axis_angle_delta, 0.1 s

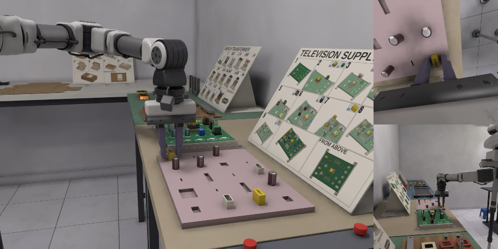R 629 79 31, 0 0 -100, -98 -20 0, 25. Base. Camera 659 -623 279, 1 97 -25, 100 -1 0

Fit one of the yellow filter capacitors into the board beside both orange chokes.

position: 0.0 0.0 0.0; gripper: 0.0
base: 0.0 0.0 0.0
